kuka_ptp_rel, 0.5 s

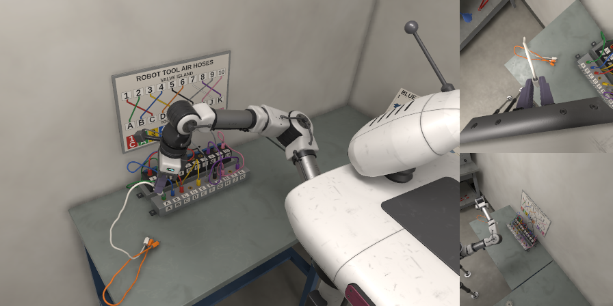R joints 20 111 -65 106 -70 90 23, 590 325 348, 11 29 -95, 94 -33 1, 14. Torso joints 620. Base. Camera -142 542 1025, 69 -41 -60, -47 -88 6

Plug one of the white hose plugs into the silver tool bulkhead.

PTP_REL {A1 0.71, A2 4.42, A3 16.44, A4 0.02, A5 -8.80, A6 4.88, A7 21.71}
GRIP(0.0)
